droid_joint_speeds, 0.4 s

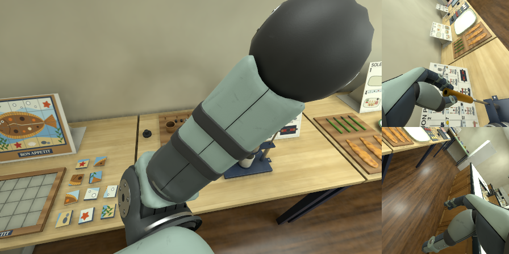R joints 167 21 31 129 52 -10 19, 443 -222 1182, 0 0 -100, 91 -42 0, 81, tips 13 -8 103, 20 86 105, 5 88 106, -9 34 55. L joints 149 -11 -37 94 -31 -21 18, 574 325 1216, 0 2 -100, -97 -26 -1, 10, tips 13 -26 105, 20 -49 105, 5 -49 105, -8 -36 47. Torso joints 818. Base. Head 65 46. Camera 86 72 1552, 29 63 -72, 91 -42 0

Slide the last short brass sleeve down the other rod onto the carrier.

[0.01, 0.01, 0.00, 0.01, 0.00, 0.00, 0.00, 0.00, 0.000, 0.000, 0.000, 0.000, 0.000, 0.000, 0.000, 0.000, 0.000, 0.000, 0.000, 0.000, 0.06, 0.01, -0.01, -0.04, -0.02, -0.09, 0.01, 1.00, 0.000, 0.000, 0.000, 0.000, 0.000, 0.000, 0.000, 0.000, 0.000, 0.000, 0.000, 0.000, 0.000, 0.000, 0.000, 0.000, 0.00, 0.00]
